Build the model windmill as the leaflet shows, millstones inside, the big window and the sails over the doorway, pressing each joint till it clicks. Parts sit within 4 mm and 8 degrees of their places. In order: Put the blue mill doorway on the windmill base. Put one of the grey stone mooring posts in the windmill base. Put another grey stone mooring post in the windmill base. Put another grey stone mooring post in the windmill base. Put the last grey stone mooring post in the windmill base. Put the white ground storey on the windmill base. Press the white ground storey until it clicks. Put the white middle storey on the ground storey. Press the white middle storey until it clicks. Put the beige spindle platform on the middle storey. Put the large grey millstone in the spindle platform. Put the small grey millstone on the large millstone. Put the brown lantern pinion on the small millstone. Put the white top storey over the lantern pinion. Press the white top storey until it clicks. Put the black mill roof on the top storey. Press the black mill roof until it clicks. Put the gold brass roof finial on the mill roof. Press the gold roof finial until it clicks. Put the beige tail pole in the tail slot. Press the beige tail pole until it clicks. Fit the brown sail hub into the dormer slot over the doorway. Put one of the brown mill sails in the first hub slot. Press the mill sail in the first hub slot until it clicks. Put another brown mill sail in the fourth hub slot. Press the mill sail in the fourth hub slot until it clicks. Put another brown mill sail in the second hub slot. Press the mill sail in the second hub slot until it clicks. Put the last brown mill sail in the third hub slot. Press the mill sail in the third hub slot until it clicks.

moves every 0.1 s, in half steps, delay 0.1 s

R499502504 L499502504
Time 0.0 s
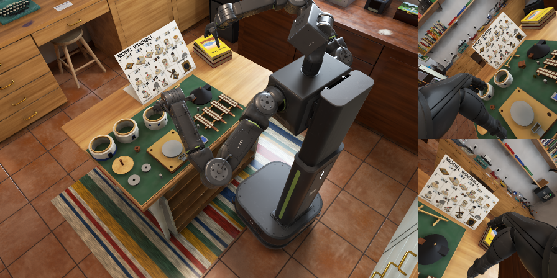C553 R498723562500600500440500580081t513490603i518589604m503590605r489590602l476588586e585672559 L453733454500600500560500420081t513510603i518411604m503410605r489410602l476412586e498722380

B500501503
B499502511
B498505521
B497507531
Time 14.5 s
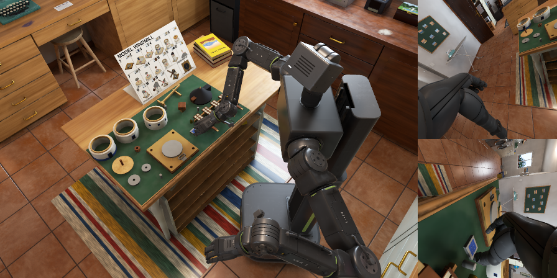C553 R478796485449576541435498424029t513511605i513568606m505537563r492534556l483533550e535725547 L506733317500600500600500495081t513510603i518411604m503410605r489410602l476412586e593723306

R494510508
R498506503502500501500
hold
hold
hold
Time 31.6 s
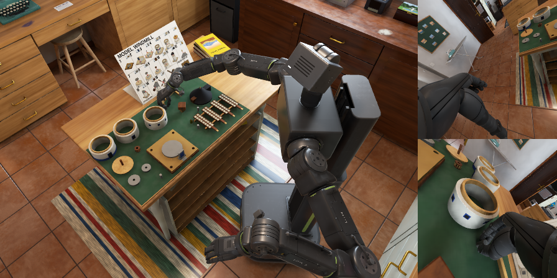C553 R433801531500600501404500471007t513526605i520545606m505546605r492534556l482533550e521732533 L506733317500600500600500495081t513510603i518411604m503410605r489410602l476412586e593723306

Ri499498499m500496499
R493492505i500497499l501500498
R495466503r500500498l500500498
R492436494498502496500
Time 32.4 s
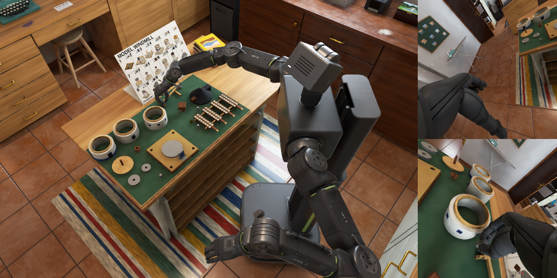C553 R432787526503600500404503474005t513528604i520545605m506545606r492534551l482533546e521722536 L506733317500600500600500495081t513510603i518411604m503410605r489410602l476412586e593723306

R472460381499504492500m500495497r500501498l500501498
R473478374i499496499
R475490370
R477502369
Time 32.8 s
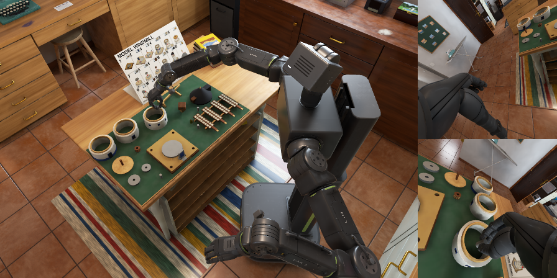C553 R428778506508600499403508477005t513528604i520545606m506545606r492535549l482534544e515715530 L506733317500600500600500495081t513510603i518411604m503410605r489410602l476412586e593723306

R477514369499498502500e458490434
R478526370t500506498i499498499m499496498e460496425 Le512508504
R479536373499498504500r500500501l500500501e461506420
R482548378501496506500e465514416
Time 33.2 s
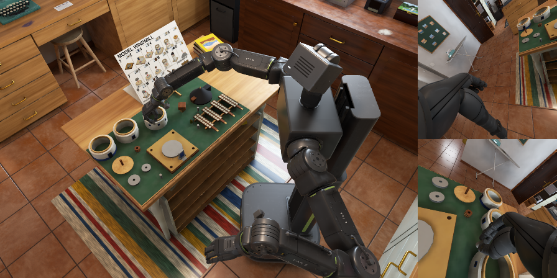C553 R424779484508600499403507476005t513528605i520545606m506545606r492536548l482534544e508715519 L506734317500600500600500495081t513510603i518411604m503410605r489410602l476412586e593723306

R483562387501494508500e473522415
R487566408501492511500t500507498i499497499e479530427
R491566437501492511500t500508498e490528446
R493552467501494508500i499496499m500495498r500500499l501500499e496520466
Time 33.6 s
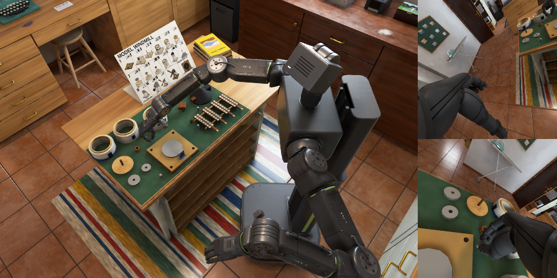C553 R422788464504600500404504473005t513528604i520546606m505545606r492535549l482534545e503720505 L506733317500600500600500495081t513510603i518411604m503410605r489410602l476412586e593723306

R494532488e498508480
Rt500506498m500496498e499500492
R494506501499500502500i500497498
R496504502r499500501l500500501
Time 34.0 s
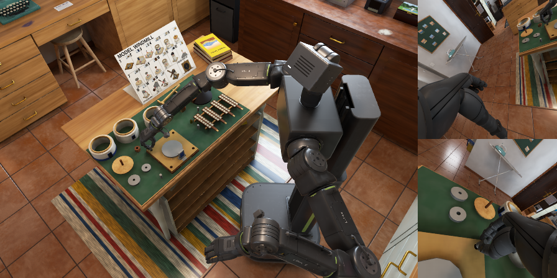C553 R421794459500600500404500471005t513528604i520545606m505545606r492535549l482534544e503723501 L506733317500600500600500495081t513510603i518411604m503410605r489410602l476412586e593723306

Ri500498499
Rt500506499
hold
hold
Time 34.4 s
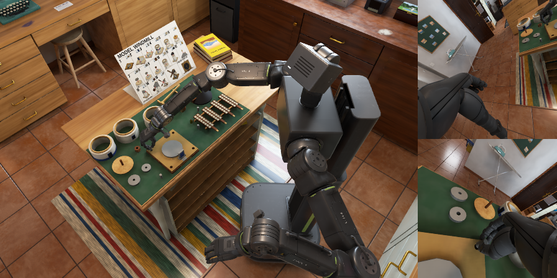C553 R421794459500600500404500471005t513528604i520546605m505545606r491535549l482534545e503723502 L506733317500600500600500495081t513510603i518411604m503410605r489410602l476412586e593723306

hold
R495506503503500500500
R495508503506500499500
R495512503507500501500
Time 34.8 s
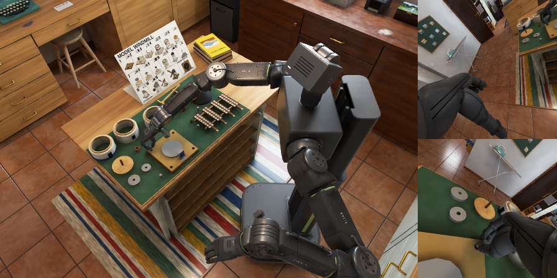C553 R421794459500600500404500471005t513528605i520545605m505545606r491535550l482534545e503723502 L506733317500600500600500495081t513510603i518411604m503410605r489410602l476412586e593723306

R495516503506500499500
R496520502
R496522502
R494516501
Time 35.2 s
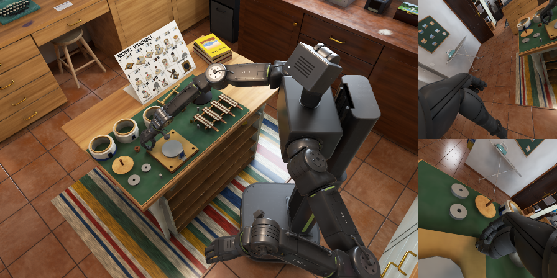C553 R421796459500600504404501471005t513528605i520545605m505545606r491535550l482534545e502724500 L506733317500600500600500495081t513510603i518411604m503410605r489410602l476412586e593723306

hold
hold
hold
hold
